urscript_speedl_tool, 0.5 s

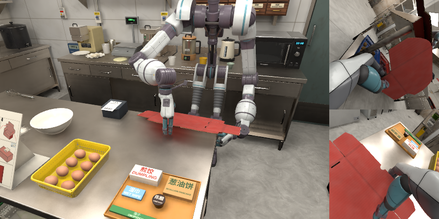R 14 607 948, 4 92 39, -12 39 -91, 112, tips 21 -8 153, 30 124 155, 6 124 154. L 280 878 1170, -95 0 32, 31 -26 91, 0, tips 25 -49 153, 31 -66 155, 6 -67 154. Base. Camera 1464, -1 49 87, 100 2 0

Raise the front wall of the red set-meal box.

speedl(in_tool([-0.002, -0.012, 0.043, -0.55, 0.01, 0.02]), a=5) # right
rq_move(15) # right
set_thumb([0.000, 0.000, 0.000]) # right
set_index([0.000, 0.000, 0.000]) # right
set_middle([0.000, 0.000, 0.000]) # right
speedl(in_tool([0.007, 0.009, -0.001, -0.01, -0.01, -0.05]), a=5) # left
rq_move(255) # left
set_thumb([-0.002, 0.002, 0.000]) # left
set_index([0.001, -0.010, 0.007]) # left
set_middle([0.000, 0.000, 0.000]) # left
set_base([0.000, 0.000, 0.000])
